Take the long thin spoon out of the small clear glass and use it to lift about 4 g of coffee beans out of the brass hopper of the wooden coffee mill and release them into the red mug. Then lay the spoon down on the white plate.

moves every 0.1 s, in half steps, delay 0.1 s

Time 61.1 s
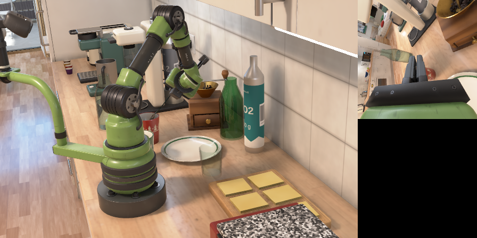C521 R489618622470542586579561498003

R502496498500502504500
R506492497501506508500
R513482494502510516500
R515474494503514524500
R511468505506518530500
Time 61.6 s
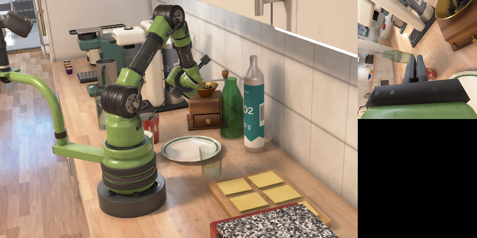C521 R490617621470540587576565496003

R499464522508522531500
R476464551512526529500
R455464578515530524500
R439462596519534520500
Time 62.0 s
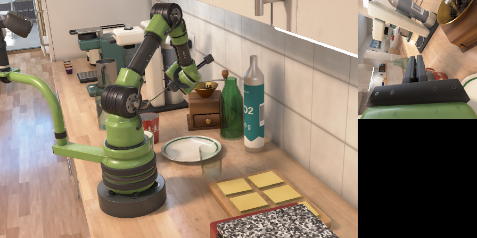C521 R490611625475532592564577491003

R434456601520538512500
R450442587520542501500
R471422562521548491500
R504400530522554479500
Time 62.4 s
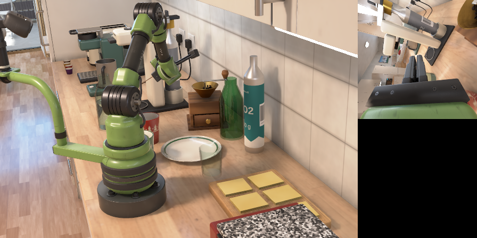C521 R481604640494521598557581487003

R529380504520560469500
R548366484519564461500
R559358472519566457500
R562358466517568456500
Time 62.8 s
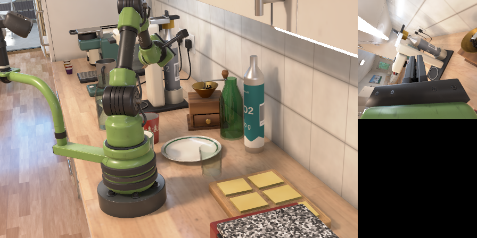C521 R485585642527508596564573476003

R564362464515568458500
R564382464510566465500
R564412466503564475500
R563462470491562495500
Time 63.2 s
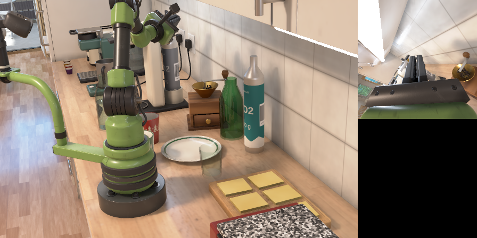C521 R495565636559492581567561458003

R561510472480558515500
R559554474472556532500
R558582477467554542500
R554598477464552549500
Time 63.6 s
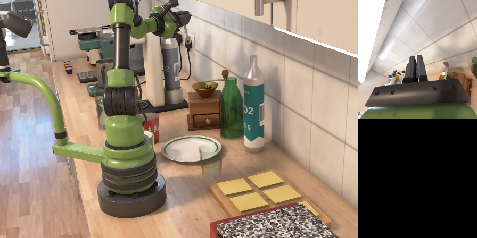C521 R504564632579500562550559436003

R552604479464550553500
R546598480466546551500
R540588481469542546500
R528568484476532535500
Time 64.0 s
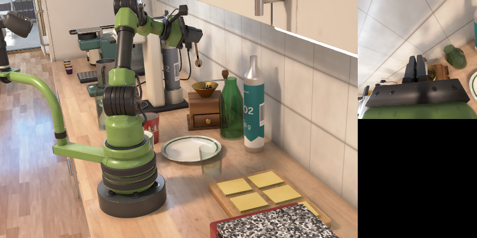C521 R513581629588535532510552415003

R519550490483522526500
R509530495
R506514497
R502506498498502502500
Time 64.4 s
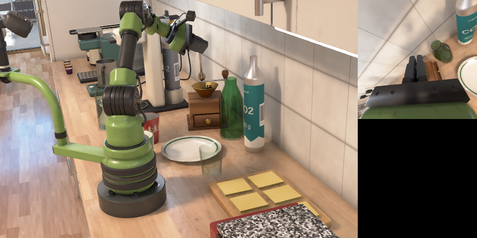C521 R516588627585549517493544411003

hold
R500500500
hold
R500502500
R500510502
R500522504
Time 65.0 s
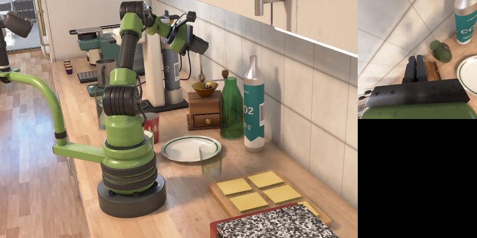C521 R516589627585549517492544410003

R501538508
R501548510
R506548513500494496500
R508542517499490494500
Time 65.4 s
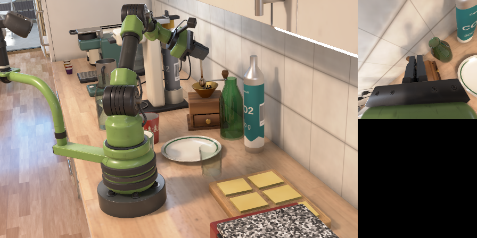C521 R516595628585549517492544410003

R510536519499486492500
R510530519501486494500
R510528517
R508526513504494500500
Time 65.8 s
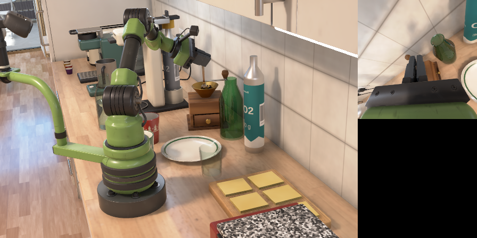C521 R518600631586546522500544410003

R505526509504500501500
R503522506505504505500
R498520502505512509500
R494516497506520513500
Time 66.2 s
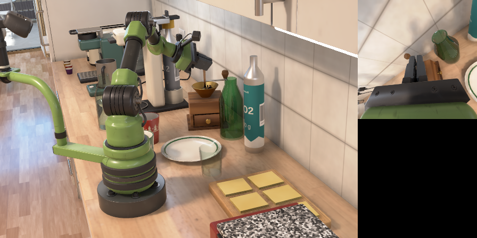C521 R519604633585546524499546411003

R491512495508528517500
R489512493508532519500
R487514492508532519500
R487514490510530519500
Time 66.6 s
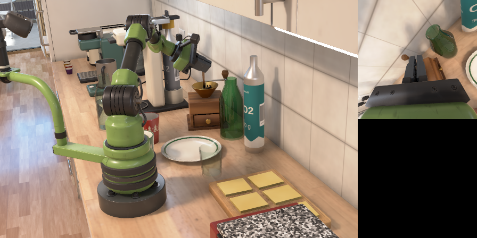C521 R518605632584552515485549414003

R486516486516528514500
R486520482522524511500
R483522478527522509500
R483524478531520508500
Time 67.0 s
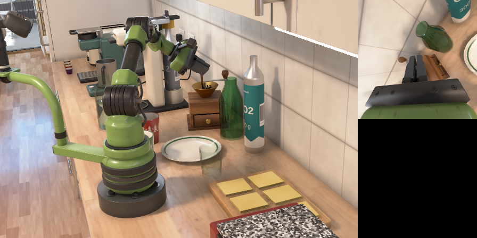C521 R516608630582558507467555423003

R481526480533520508500
R483526480533520508500
R484524484531518506500
R486522486525516505500
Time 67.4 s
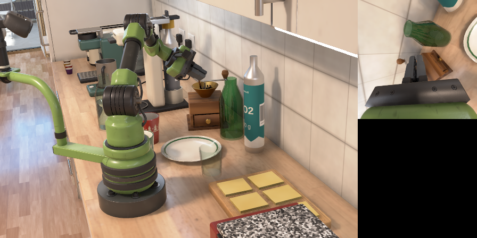C521 R513612626580559508457566438003

R489514491517510504500
hold
hold
hold
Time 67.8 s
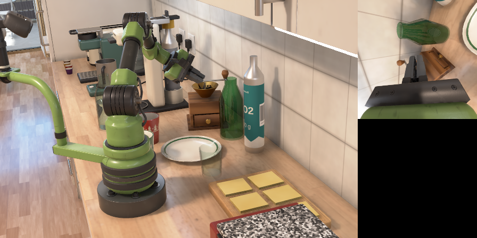C521 R512614625580560510453571448003

hold
R500502498
hold
hold
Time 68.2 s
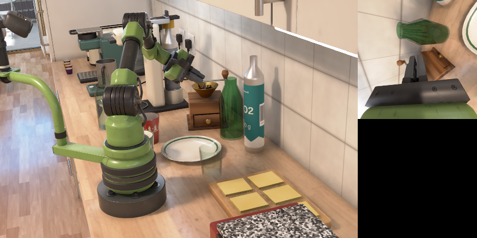C521 R512614625579560510453571448003

R496502499498500498500
R494502499499500494500
R490504499501500490500
R488504500502500486500
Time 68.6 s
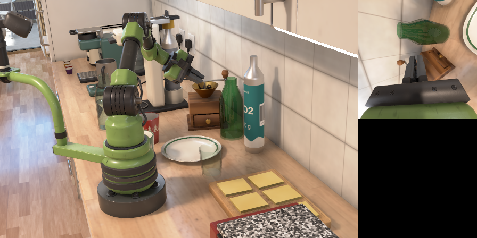C521 R511614625581558510454572449003

R488504500504500485500
R488504500504500485500
R488506500504500485500
R488506501504500483500
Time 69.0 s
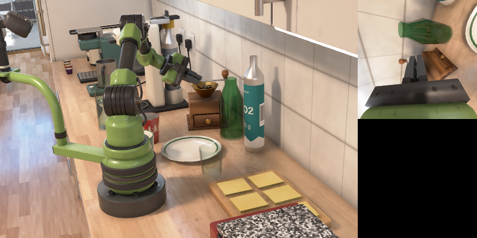C521 R509615625585551511460578451003

R488506500504500483500
R488506501504500483500
R488506500504500485500
R488506501504500485500
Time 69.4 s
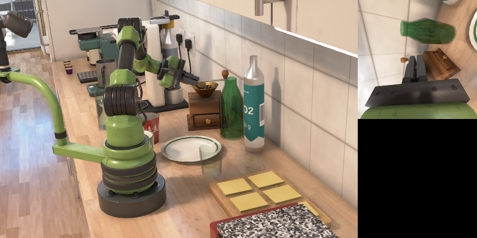C521 R508615625590542512468582454003

R490506501504500485500
R490506501502498486500
R492504501502496486500
R494504501500496484500
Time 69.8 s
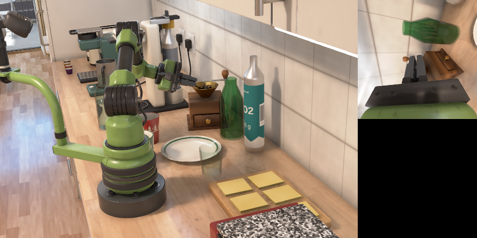C521 R506616625593534513475586456003

R494504501500494484500
R496502500500494484500
R496502499500494486500
R496502499500494486500
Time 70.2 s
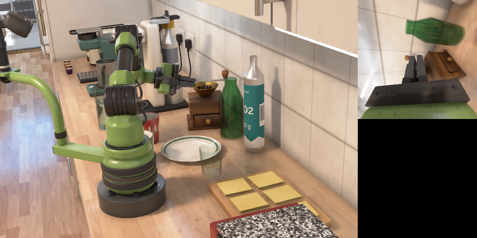C521 R506616626596525516484589457003

R498502498500494486500
R498502500500494484500
R498502500500494484500
R498502500500494484500
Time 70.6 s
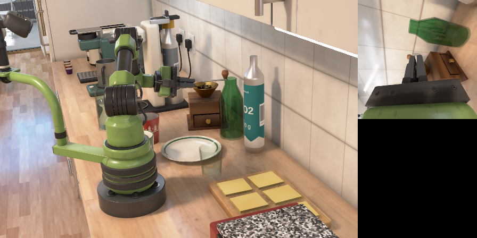C521 R505617625597516519493590457003

R498502500500494484500
R498502500502494486500
R502506498505496489500
R504510498509496495500
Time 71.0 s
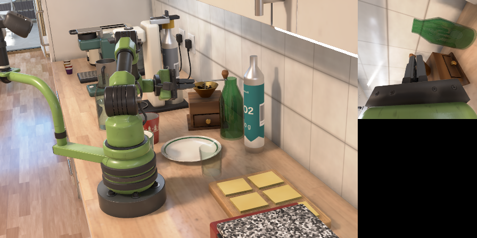C521 R505617625597508522502591458003

R506512497514496498500
R508514497516496500500
R508514499516496502500
R508514499516496502500
